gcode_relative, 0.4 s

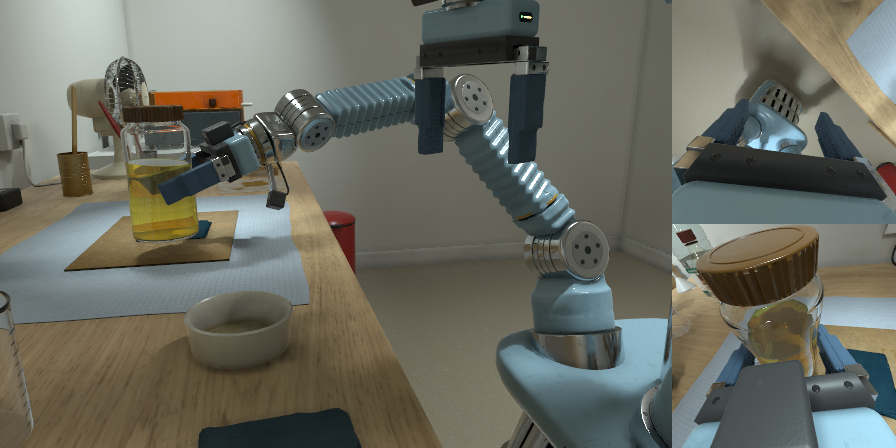R 756 -44 100, 89 31 -34, 33 -95 0, 86. L 425 203 166, 0 0 -100, 50 -87 0, 94. Camera 620 673 221, -13 -96 -25, -99 14 -2

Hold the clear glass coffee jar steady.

T1 G91 G1 X-63.2 Y2.2 Z1.6 A-0.1 B0.1 C7.1 S75.9
